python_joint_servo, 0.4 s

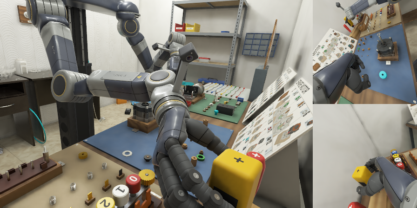R joints 14 48 -22 50 -50 -53 149, 760 -397 185, 93 -15 -34, -15 -99 0, 63, tips 15 8 124, 21 86 125, 4 86 125, -12 86 122, -28 89 109. L joints 56 37 -62 116 58 -93 -22, 410 140 153, 0 0 -100, -56 83 0, 9, tips 17 -30 106, 18 -65 108, 6 -43 74, -10 -40 66, -21 -39 59. Torso joints 619. Base. Camera 764 -585 332, -49 82 -32, 85 53 6
right.servo_j([0.253, 0.831, -0.378, 0.869, -0.879, -0.929, 2.598])
right.gripper.move(0.063)
right.move_thumb(0.015, 0.008, 0.124)
right.move_index(0.021, 0.086, 0.125)
right.move_middle(0.004, 0.086, 0.125)
right.move_ring(-0.012, 0.086, 0.122)
right.move_little(-0.028, 0.089, 0.109)
left.servo_j([0.981, 0.647, -1.081, 2.027, 1.014, -1.631, -0.378])
left.gripper.move(0.009)
left.move_thumb(0.017, -0.030, 0.106)
left.move_index(0.018, -0.065, 0.108)
left.move_middle(0.006, -0.043, 0.074)
left.move_ring(-0.010, -0.040, 0.066)
left.move_little(-0.021, -0.039, 0.059)
torso.move(0.619)
base.move(0.000, 0.000, 0.000)

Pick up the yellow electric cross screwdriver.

right.servo_j([0.251, 0.831, -0.378, 0.869, -0.878, -0.930, 2.598])
right.gripper.move(0.053)
right.move_thumb(0.015, 0.014, 0.124)
right.move_index(0.021, 0.081, 0.125)
right.move_middle(0.004, 0.081, 0.125)
right.move_ring(-0.012, 0.081, 0.122)
right.move_little(-0.027, 0.085, 0.109)
left.move_index(0.017, -0.064, 0.108)
left.move_middle(0.006, -0.044, 0.074)
left.move_ring(-0.010, -0.040, 0.065)
left.move_little(-0.021, -0.039, 0.060)
